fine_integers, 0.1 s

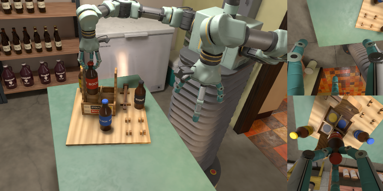R 603 -320 286, -1 1 -100, 62 79 0, 22, tips 0 -17 145, 16 10 146, -18 11 146. L 546 245 411, -1 0 -100, 7 -100 0, 142, tips 0 82 147, 71 -41 147, -71 -41 147. Base. Camera 1088 536 860, -57 -56 -61, -75 66 8
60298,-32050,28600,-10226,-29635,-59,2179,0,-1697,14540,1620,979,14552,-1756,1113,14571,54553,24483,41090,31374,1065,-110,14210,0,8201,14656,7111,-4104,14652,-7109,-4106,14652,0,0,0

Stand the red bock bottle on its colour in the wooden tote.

61244,-31432,28308,-10847,-29495,-76,682,0,960,12906,-1601,-910,12047,1607,-734,11981,54511,24475,41115,31363,1066,-108,14210,0,8202,14656,7111,-4104,14652,-7109,-4106,14652,5,16,1
